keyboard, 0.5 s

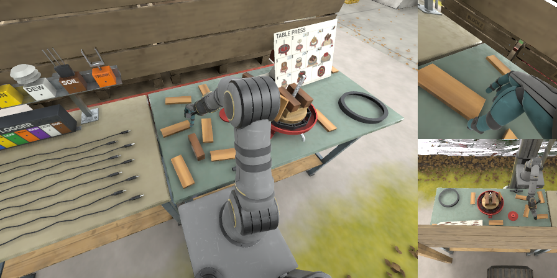R -97 605 529, -27 96 -13, -43 0 90, 38, tips 13 4 105, 13 74 106, 5 37 62. Base. Camera 637, 0 82 57, 100 0 0

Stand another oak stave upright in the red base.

> f14 x1 thumb 0 1 0 index 0 -1 0
